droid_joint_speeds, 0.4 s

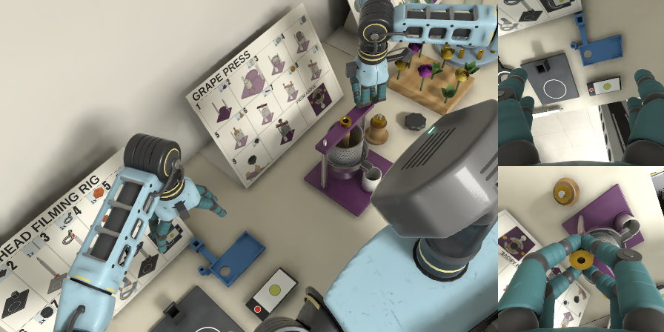R joints 112 55 -105 103 -78 90 66, 472 -243 209, 0 0 -100, -94 33 0, 0, tips 19 -5 132, 19 5 132, -19 7 131, -19 -4 131. L joints 118 66 -100 118 -73 98 -38, 401 255 253, 0 0 -100, 0 -100 0, 112, tips 19 66 131, 19 -66 131, -19 -66 131, -19 66 131. Torso joints 654. Base. Camera -52 271 1014, 53 -20 -82, -51 -85 -13

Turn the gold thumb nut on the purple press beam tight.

[0.07, -0.03, -0.10, -0.01, 0.04, -0.04, 2.14, 1.00, 0.000, 0.000, 0.000, 0.000, 0.000, 0.000, 0.000, 0.000, 0.000, 0.000, 0.000, 0.000, 0.00, 0.00, 0.00, 0.00, 0.00, 0.00, 0.00, 0.00, 0.000, 0.000, 0.000, 0.000, 0.000, 0.000, 0.000, 0.000, 0.000, 0.000, 0.000, 0.000, 0.001, 0.000, 0.000, 0.000]
